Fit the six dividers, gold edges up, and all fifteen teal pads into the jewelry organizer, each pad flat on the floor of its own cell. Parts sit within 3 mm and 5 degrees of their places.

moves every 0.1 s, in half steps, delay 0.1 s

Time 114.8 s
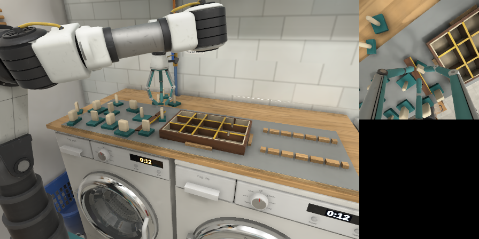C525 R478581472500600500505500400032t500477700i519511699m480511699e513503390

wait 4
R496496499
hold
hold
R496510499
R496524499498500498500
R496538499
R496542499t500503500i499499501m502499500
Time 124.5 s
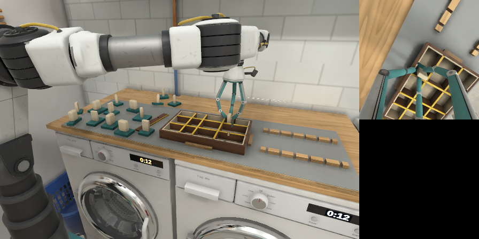C525 R550588450499600498463498407024t500482699i516509700m483509700e516510368

R462436506t500497500i503501500m497502500
R422436516t500497500i502501500
R379454527500498500500
R355472532
R342490536500496500500e498492514
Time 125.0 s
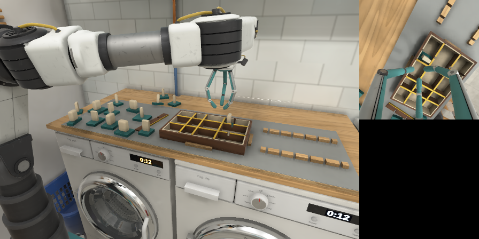C525 R537578453499600499463499407031t500478699i519511700m481511699e516508367

R338496537e499492522
R338496537502496500500e499490531
R337498535502496500500e498490539
R337498535e496488551
R337498535500496502500e492484566
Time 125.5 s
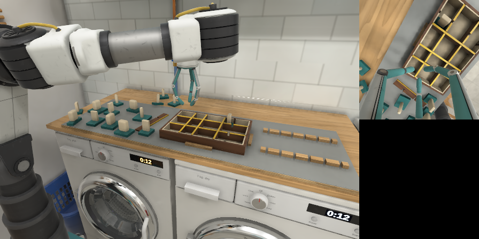C525 R504577461501600500466500406031t500478699i519511700m481511699e516506372

R338498537500496502500
R338498537500496502500
R337498535500496502500
R341500534
R371508528
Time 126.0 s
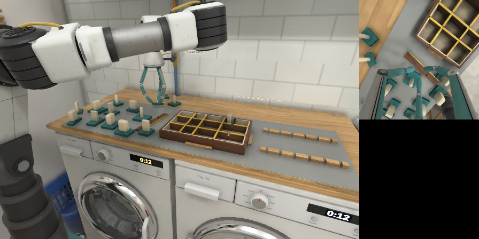C525 R470577469500600500468500405031t500478699i519511700m481511699e513502390

R408522518502498500500e481498558
R449524510
hold
R492504499
hold
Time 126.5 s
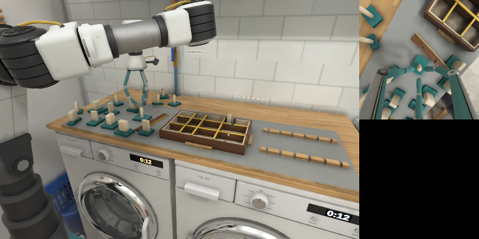C525 R455581473501600500469501405031t500478699i519511700m481511699e509501403

hold
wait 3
R498500500
hold
hold
R498498498
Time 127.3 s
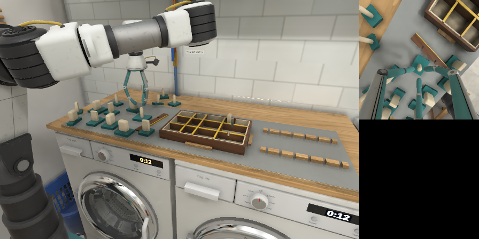C525 R455581473500600501469501405031t500478699i519511700m481511699e509501403

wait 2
R498510498498500500500
R497524496
R497538496
R498542498t500502500i497498500m502499500
R498534498t500505500i495497500m507496500
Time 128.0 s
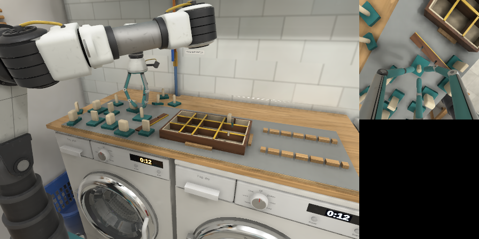C525 R455585472500600500469500405031t500478699i519511700m481511699e509503403

R496524499i495497500m504498500
R496512499t500505500i495497500m504498500
Rt500505500m504498500
Rt500501499i497499499m502499499
Rt500505498i492495497m508495497
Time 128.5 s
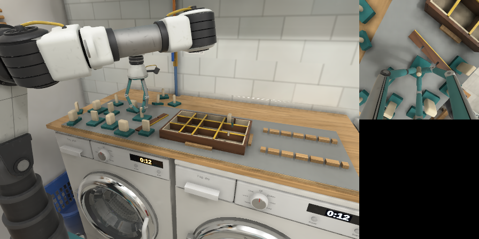C525 R455590472500600500469500405016t500485699i512507700m487508699e509505404

Rt500508497i488493495m510494496
Rt500507499i491495497m508496498
Rt500507498i490494496m509495497
Rt500507498
R498486498
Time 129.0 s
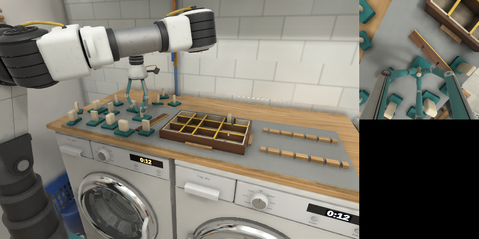C525 R455590472500600500469500405011t500487699i509506699m489506699e509505404

R498468498
R505442493
R520420483
R545414463e518472432
R576424440
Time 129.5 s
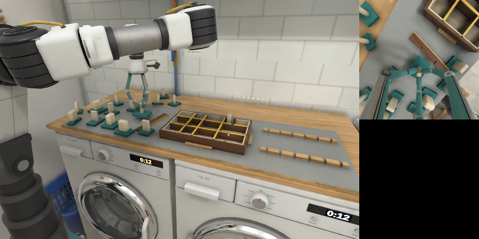C525 R456583472500600500469500405011t500487699i509506699m489506699e510502401

R601448420498502500500
R614468410
R620484409496502501500
R619494407e514532364
R619498407e504530370
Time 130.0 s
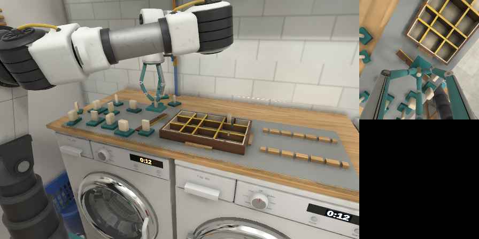C525 R477572456499600500468499405011t500487699i509506699m489506699e515503377

R619498407498502498500i491493497
R619498407498502498500
R619498407
R618500409498502500500
R616504409
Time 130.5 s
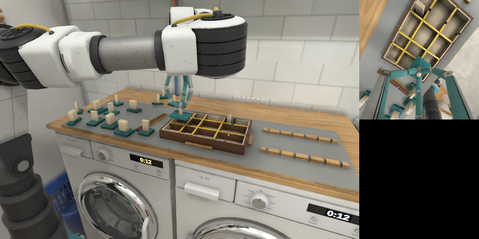C525 R502572437499600498468498405011t500487699i510506699m490506699e515510351

R597516422
R567532447498500498500
R534536471
R512524488
hold
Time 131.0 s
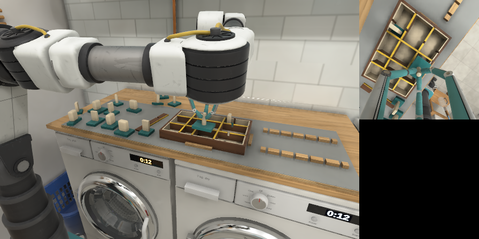C525 R521577422498600497467497406011t500487699i510506699m490506699e511515337

R498500498
hold
hold
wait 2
R496500499501498496500
R494504501503496493500
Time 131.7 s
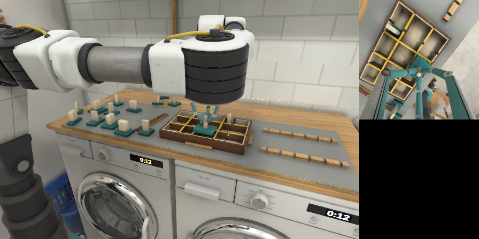C525 R522578422499600497467497406011t500487699i510506699m490506699e511516336

R494508501
R494510501
R496510499
R498508498i491493496m509496497
R498508498
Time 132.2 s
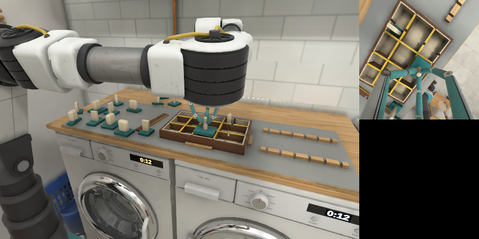C525 R522580422502600498469499405011t500487699i510506699m490506699e511516335

R498510498
R496512499
R496512499
R496512501
R498512500
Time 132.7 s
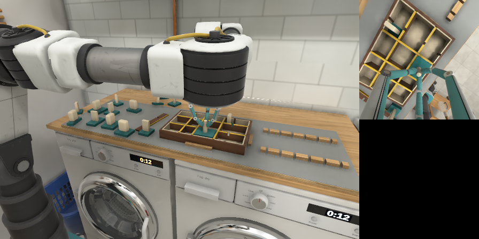C525 R521583422502600498469499405011t500487699i510506699m490506699e511516335

R498512500
R498510498
R498510498
R496512499
R496512499
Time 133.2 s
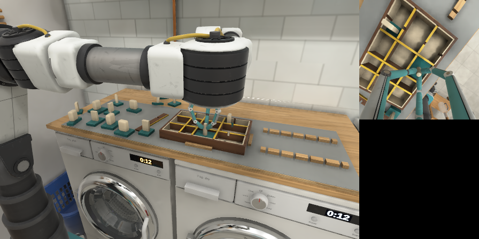C525 R522586422502600498469499405011t500487699i510506699m490506699e511517335

R496510499
R498506500
hold
hold
hold
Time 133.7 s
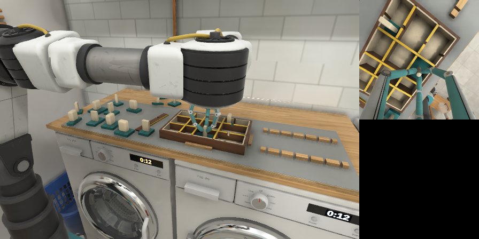C525 R522589422502600498469499405011t500487699i510506699m490506699e511517335

Rt500503499i495496498m504497499
Rt500499500i500500501m500499500
Ri501500500m499500500
Rt500499500i501501500m499501500
Rt500498500i502501499m498501500
Rt500497500i502501500m498501500
Rt500498500i502501500m498501500
Ri503502500m498501500
R496486499t500499500m498501500
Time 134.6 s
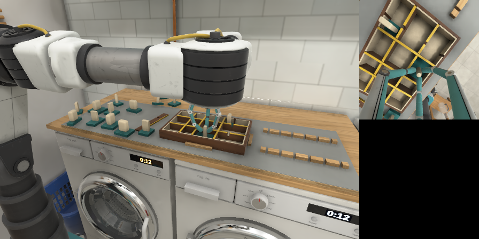C525 R522589422502600498469499405019t500483699i513508700m486508699e511517335

R496464499i502501500
R481446509500490500500t500494500i505503500m495503500
R456438531500474500500t500490501i509505500m491505501
R426448556500452500500
R400468576500432500500m495502500
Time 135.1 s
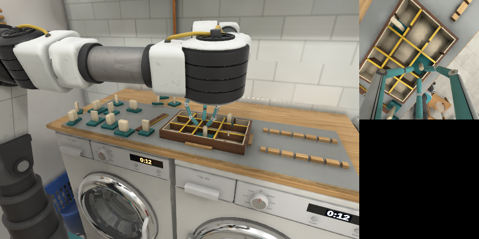C525 R518581425502600498477499403037t500474700i522513700m479513700e511516337

R384484587500416502500
R378494590500404502500t500499500
R375496592500398502500
R376498590500398502500
R376498590500404502500
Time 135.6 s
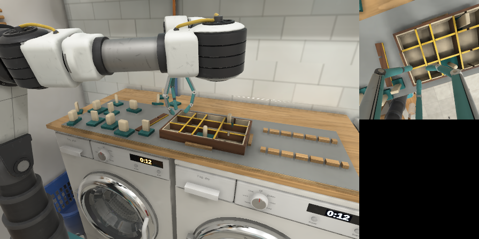C525 R494578444502600499540498408043t500472700i524514700m476514699e516511356

R378498590500412502500
R391498580500428502500
R411498564500448502500
R440498542500470502500
R467496521
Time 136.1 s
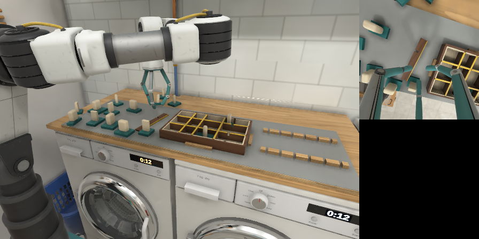C525 R472578461501600499582499442043t500472700i524514700m476514699e515509382

hold
R496498501502498500500
hold
hold
Ri501500500m499501500
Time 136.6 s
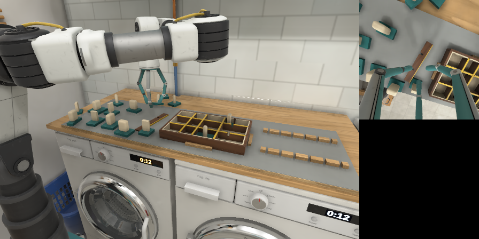C525 R470578463501600500584499446043t500472700i524514700m476514699e514508387

Rt500490502i509505502m491505502
Rt500468505i528516505m473516505
Rt500453502i546526502m455526502
Rt500453498i546527497m454527497
Rt500466495i530517495m470518495
hold
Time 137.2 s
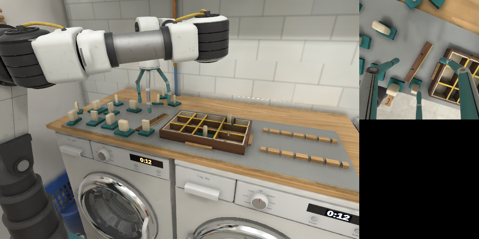C525 R470578463501600500584499446148t500421703i571541703m430540703e514508386

hold
hold
Rt500503500i498499500m502499500
Rt500508500i493496500m507496500
Rt500512500i490495500m510494500
Rt500511500i491495500m509494500
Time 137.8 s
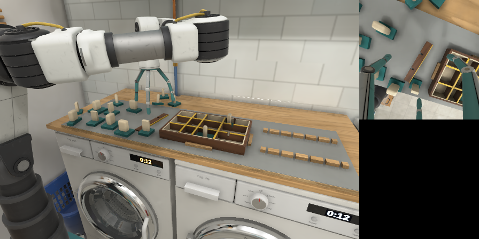C525 R470578463501600500584499446171t500408700i580546700m420546700e514508387

Rt500511500i491495500m509494500
Rt500511500i491495500m509495500
Rt500511500i491495500m509495500
Rt500511500i491495500m509495500
Rt500511500i491495500m509495500
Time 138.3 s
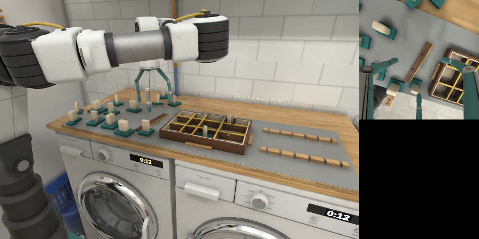C525 R470578463501600500584499446133t500428700i564537700m436537700e514508387

Rt500511500i491495500m509495500
Rt500511500i491495500m510495500
Rt500511500i491495500m510494500
Rt500512500i491494500m510494500
Rt500512497i490494500m510494500
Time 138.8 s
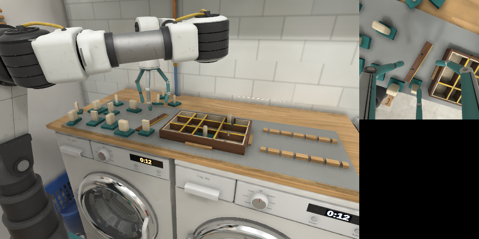C525 R470578463501600500584499446098t500447700i549529700m452528700e514508387

Rt500512486i490494499m510494494
Rt500512475i490494488m510494484
Rt500511473i489494477m510494473
Rt500504487i490494471m509495475
Rt500503494i498499487m503499487
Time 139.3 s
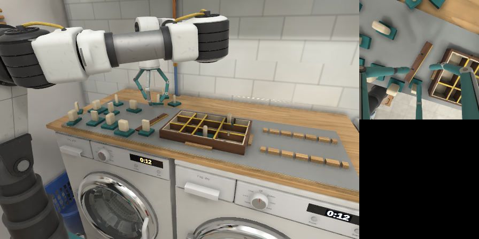C525 R470578463501600500584499446054t500469674i531518687m471517682e514508387

Ri498499491m502499495
Ri499500501m501499500
Rt500505497i494496495m506496497
Rt500500499i501500500m501499499
Ri500500498m499501500
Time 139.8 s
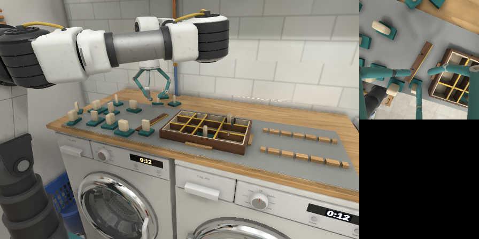C525 R470578463501600500584499446041t500473667i524514670m477513668e514508387

Rt500497501m497502501
Ri500500499
hold
hold
R498520498
R498544498
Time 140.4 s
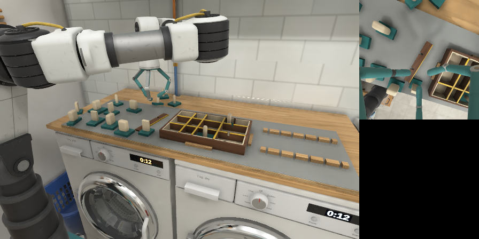C525 R470578463501600500584499446044t500471667i525514668m476514668e514508387

R498564498500502500500
R496568499
R496568499
R496564499500500500500
R498546498
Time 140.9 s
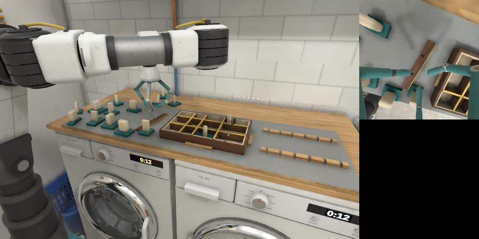C525 R470592462501600500584499445044t500471667i525514668m476514668e515513387

hold
hold
hold
hold
R498500500
R498504500
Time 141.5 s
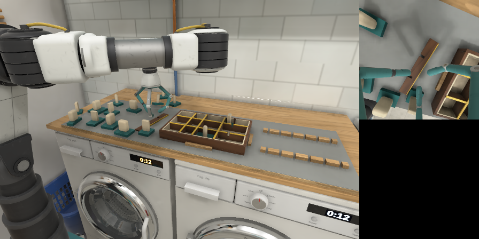C525 R470596462501600500584499445044t500471667i525514668m476514668e515515387

R498510500
R498512500
R498512502
R498512502
R498512502
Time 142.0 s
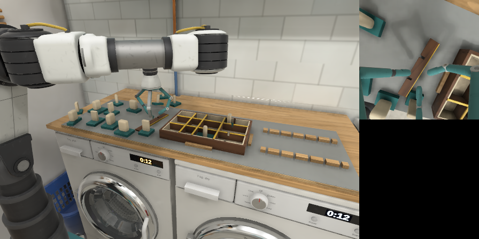C525 R470599463501600500584499445044t500471667i525514668m476514668e515516387

R498512500500502502500
R498512500
R498512502
R498512502
R498512502
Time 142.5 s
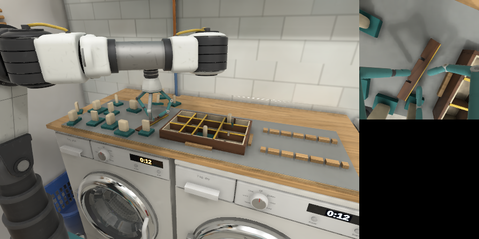C525 R470602463500600500583500445044t500471667i525514668m476514668e514517388

R498512500
R498512500
R498512500
R498512500e501502496
R498512498e501498496
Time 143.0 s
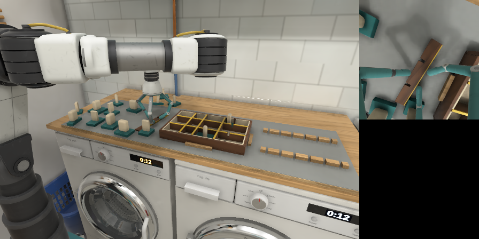C525 R470605464500600500583500445044t500471667i525514668m476514668e514519388

R498510498
R496508499
R498506498
R498506498
R498504500
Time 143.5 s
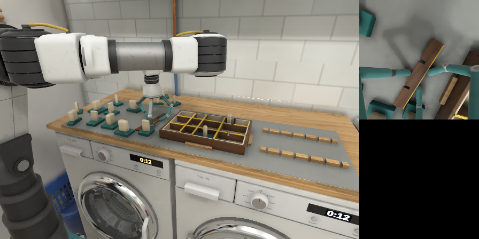C525 R470607464500600500583500445044t500471667i525514668m476514668e514518388

R498504500
R498506500
R498498498t500500501
hold
hold
hold
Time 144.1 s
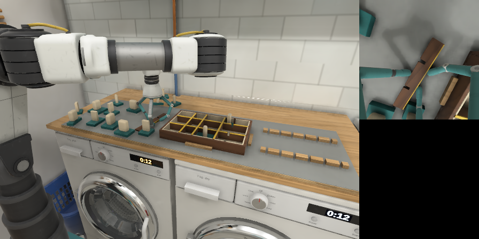C525 R470608464499600500583500445044t500472667i525514668m475514667e514519388

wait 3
Rt500500501
hold
hold
Rt500505500i496498500m504497500
hold
Rt500505500i496498500m504497500
Rt500502499i499499499m501499499
Rt500503498i498498498m502498498
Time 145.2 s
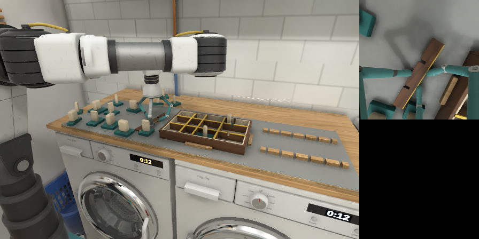C525 R470607464499600500583500445038t500474668i521513668m479513668e514519388

R498500500
R498498500
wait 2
R498490498
R498484498
R498478498
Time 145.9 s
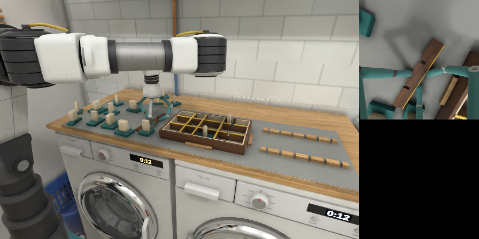C525 R470607464500600500583500445036t500474667i520513666m479513667e514519388

R498476498t500502500i499499500m502499500
R496472501i499499500m502499500
R496472501t500500501i500500501m501500501
R496478501t500501500i499499500m501500500
Rt500499501i501500501m499500501
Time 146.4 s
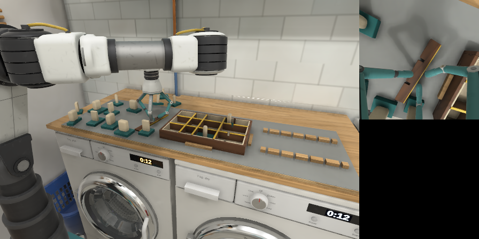C525 R470603464500600500583500445031t500478667i519511666m482511666e514517388

R498494498t500501500i499499500m501499500
Rt500502500i498499500m502498500
Rt500502499m502499499
Rt500499500i501501500m499501500
Rt500494501i505503501m494504501
Rt500493501i507504501m493504501
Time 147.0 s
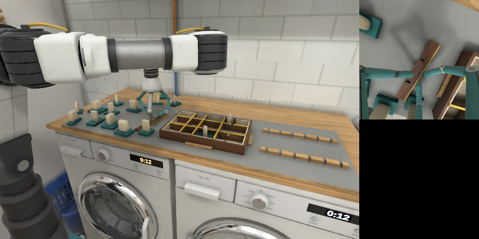C525 R470601464500600500583500445029t500478667i518511667m482510666e514517388

Rm494503501
Rt500498500
hold
R496504499
R496508499
R496512499
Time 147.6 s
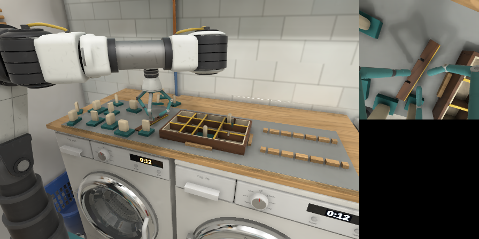C525 R470602464500600500583500445043t500472668i524514667m475514668e514517388

R498512500
R498512498
R498512498500502498500
R498512498
R496512499
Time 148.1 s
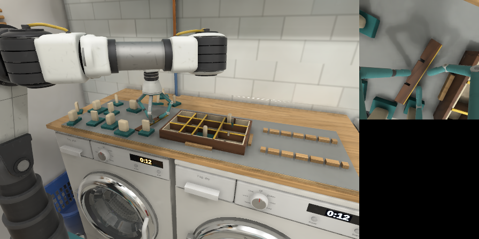C525 R470605464500600500583500444043t500472668i524514667m475514668e514518388

R496512501
R498510500
R498508500
R498506498
R498504498
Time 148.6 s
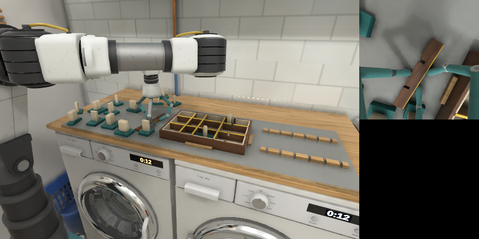C525 R470607464500600499583499444043t500472668i524514667m475514668e514519389

R498504498
R498498498t500499501
R498496498500500500500
hold
R498498498
Rt500499501
hold
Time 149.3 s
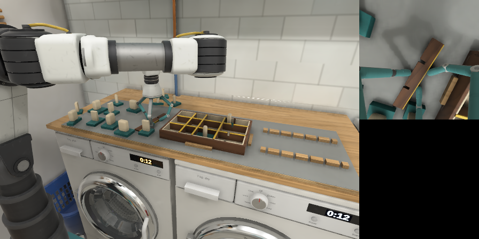C525 R470607464500600500583500444043t500472668i524514667m475514668e514519389

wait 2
Rt500504500i496498500m504498500
Rt500505500
R498500498t500505500i496498500m505498500
Rt500501499i499499499m501499499
Rt500503498i498498498m502498498
hold
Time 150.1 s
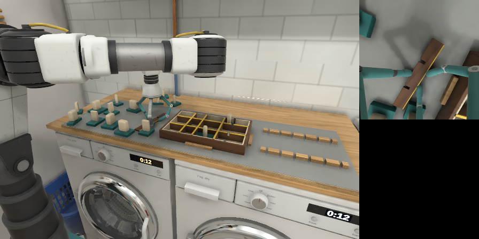C525 R470607464500600500583500444037t500474668i521513667m479513667e514519389

R498498498t500503499
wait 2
R503498508
R509498517
R514498524
R516498528
R518498528
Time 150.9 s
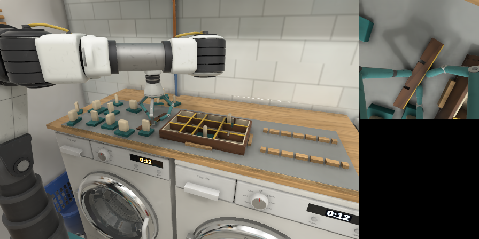C525 R472608467500600500583500444036t500474667i520513666m480513666e514519390

R521498531
R526498536
R529498544
R534498547502498500500
R536498549502494500500
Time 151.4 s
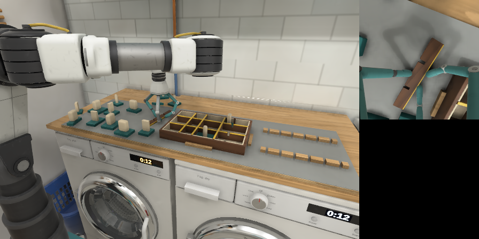C525 R477607474500600500583500444036t500474667i520513666m480513666e513520394

R536498549502492500500
R536498549500490498500
R536498549500488498500
R536498549500486498500
R538498549502486500500
